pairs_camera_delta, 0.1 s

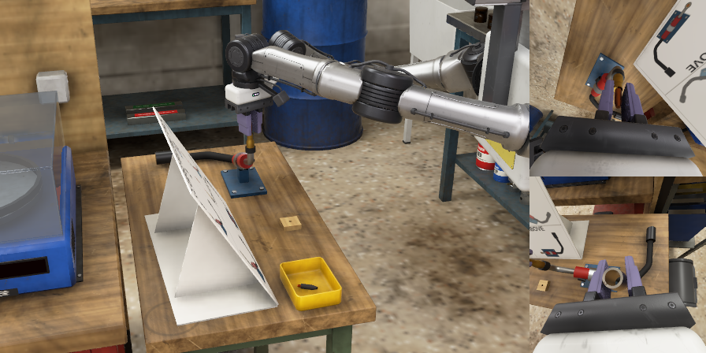R -70 -204 1822, -73 68 -8, -45 -39 80, 24. L -33 -111 1651, 2 89 45, -82 27 -50, 16. Base. Camera 829, -1 -90 -45

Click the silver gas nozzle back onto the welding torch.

R: position x=+0 y=+0 z=+0 grip=-24 | L: position x=+0 y=+0 z=-1 rotation rx=-0.4 ry=-24.2 rz=-12.0 | base forward=+0 left=+0 turn_left=+0.0
